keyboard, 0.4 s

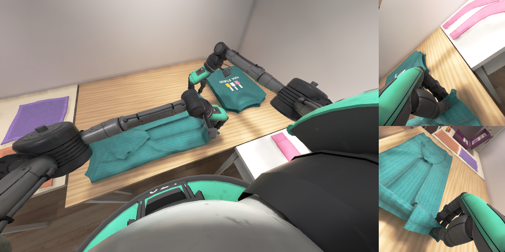R 42 474 490, -2 100 -1, -96 -2 -27, 4, tips 15 33 125, 23 52 126, 4 51 127, -12 48 122, -27 49 110. L 120 472 280, 2 100 2, -93 3 -38, 3, tips 15 -34 125, 20 -52 126, 5 -51 126, -13 -48 122, -28 -49 109. Base. Head -20 56. Camera 572, 1 85 52, 100 -2 0

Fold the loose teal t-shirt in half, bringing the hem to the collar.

R> a36 r44 s14 x4 L> a36 r44 s14 x3
